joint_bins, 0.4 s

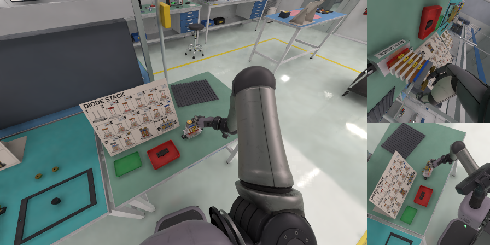R joints 119 18 -20 105 -69 75 -57, 532 -237 125, 91 1 -42, -1 100 2, 23, tips 12 15 105, 12 65 105, 6 36 62, -8 34 55. Torso joints 808. Base. Head -18 52. Camera 122 -26 674, 58 -19 -79, -31 -95 0

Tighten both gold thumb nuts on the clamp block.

106 131 118 72 71 163 153 79 128 128 128 128 127 128 128 128 128 128 128 128 128 128 128 128 128 128
